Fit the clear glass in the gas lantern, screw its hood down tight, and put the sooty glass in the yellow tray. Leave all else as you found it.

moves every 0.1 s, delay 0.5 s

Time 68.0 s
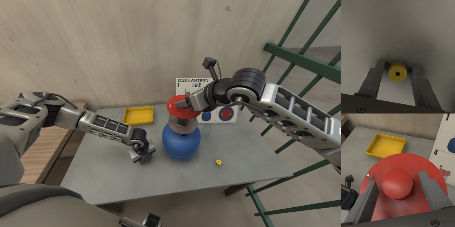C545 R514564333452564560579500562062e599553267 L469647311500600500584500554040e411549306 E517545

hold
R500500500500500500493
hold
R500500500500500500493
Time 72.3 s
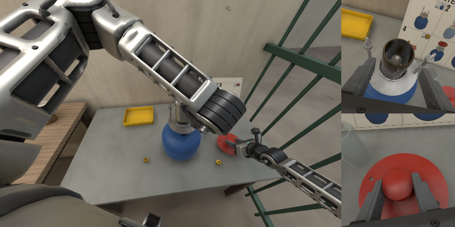C545 R584633333480564574596500527041e613570228 L516565322491567574599500512066e464500315 E517545

R501511500 L498517519
R500509500 L498515517
R499507500 L498513514
R500505500 L498507508
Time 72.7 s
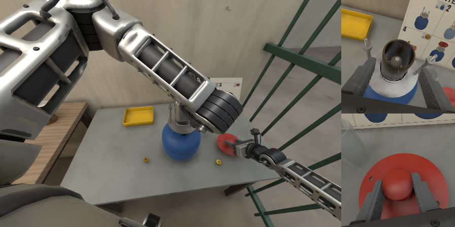C545 R584635333480565574596500527041e612570228 L516567325491566574599500512066e463501315 E517545

hold
L500500500
hold
R500500500500500500521 L500500500500500500495
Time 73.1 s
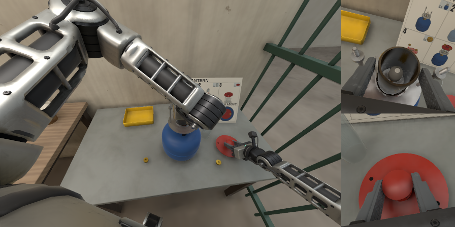C545 R584640333480565574596500527041e610572230 L515574333492566575599500511066e460506317 E517545

hold
L500500500500500500495
hold
L500500500500500500495
hold
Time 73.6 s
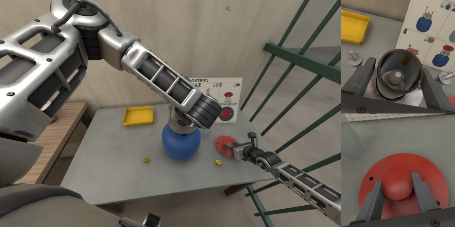C545 R584641333479564574596500527041e610572230 L515575334492566575599500511066e460506317 E517545

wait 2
R502490495 L500489500
R503479490500500500517 L501477500
R504467491500498500500e517481489 L500468500e492480495
R500461499500496500507e518475498 L500465500e491478493
R484469515500491500500 L500463500e491479493
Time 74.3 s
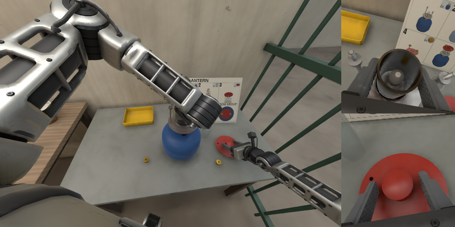C545 R584641333479564574596500527062e610572230 L515575334492566575599500511058e460506317 E517545

R466484527500485500500 L500461500e490480493
R457492529500480500500e490494542 L498458503e487479491
R457494522501478501500 L495460507
R464494514501481501500 L485481521499504500500
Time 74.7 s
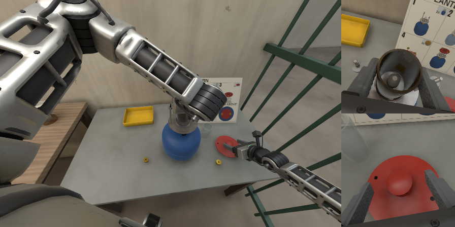C545 R585633330479564573596500528079e614569226 L515567334492566575599500511058e458501316 E517545

R474495510502487501500 L476508536499508500500
R486498506501493501500 L469526544499509500500
R495500502 L469531544499509500500
L470532542500509500500e458523499
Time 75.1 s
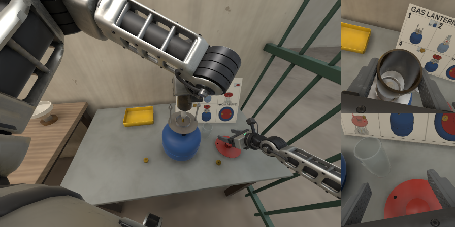C545 R574624339465564568589500546085e615562238 L514550334492566575599500511058e453492313 E517545

L470533543500509500500e463523497
L469533543500509500500e466523495
L468534542500509500500e470523494
L467535539500509500500e474522493
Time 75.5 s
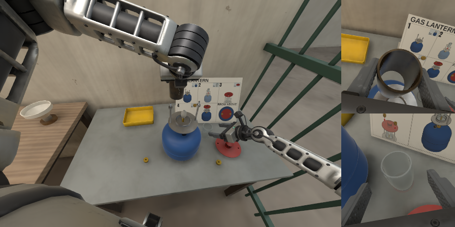C545 R562622344450563560577500564085e610564245 L504551350500568574600500501058e432498313 E517545

L466537536500509500500e478520493
L465540532500509499500e480522493
L465541528500510499500e480527492
L463544523501510500500e484528493
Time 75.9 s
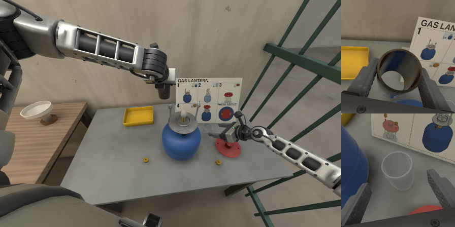C545 R562622344450563560577500564085e610564245 L491566368509568573599500487058e417508312 E517545

L462545519501509500500e486528493
L462546515501509500500e489527492
L462546511501509500500e493527495
L465544509501508499500
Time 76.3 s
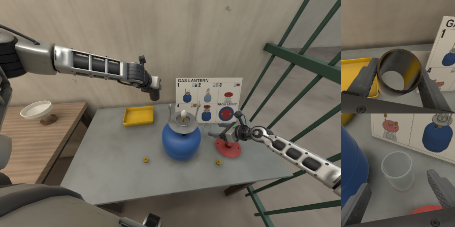C545 R562622344450563560577500564085e610564245 L479580382518568571597500476058e411515310 E517545

L469540507501507499500
L477529505501505500500
L484520503500503500500
L492509502500502500500
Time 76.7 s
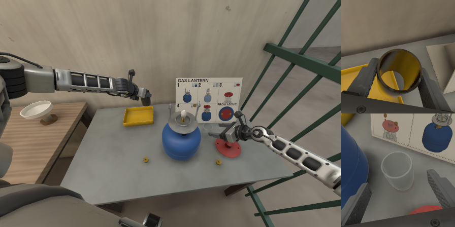C545 R562622344450563560577500564085e610564245 L463599390528568568593500462058e404526306 E517545

hold
L500500500
hold
R499501501 L500501500
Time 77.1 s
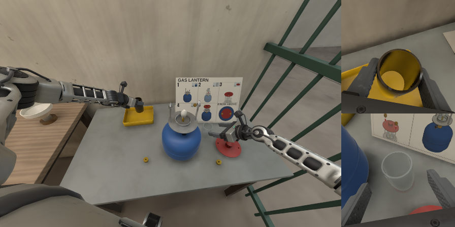C545 R562621344450563560577500564085e610564245 L449615394536566566588500453058e406533307 E517545

R495505505 L500508500
R491511511500500500495 L500516500
R488516516 L500520500
R486517517500500499496 L500520500
R488515514 L500516500
